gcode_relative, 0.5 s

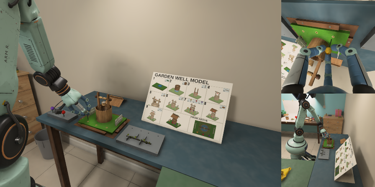R 353 79 80, 42 -32 -85, 54 84 -5, 17, tips 0 -16 147, 15 9 147, -15 8 147. Base. Camera -148 -398 454, 87 31 -37, 35 -94 4

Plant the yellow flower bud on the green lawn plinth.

G91 G1 X1.5 Y-0.4 Z-3.8 A4.1 B3.9 C0.2 S14.9
